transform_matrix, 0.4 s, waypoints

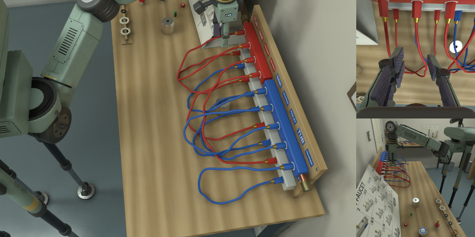R 765 181 206, 7 1 -100, 2 -100 0, 40. Base. Camera 516 -519 935, 8 51 -86, 99 -16 0
matrix: 0.997 0.017 0.073 0.765 0.016 -1.000 0.006 0.181 0.073 -0.004 -0.997 0.206; gripper: 0.040
base: 0.000 0.000 0.000

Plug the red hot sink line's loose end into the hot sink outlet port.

matrix: 0.998 0.016 0.066 0.694 0.016 -1.000 0.000 0.181 0.066 0.001 -0.998 0.217
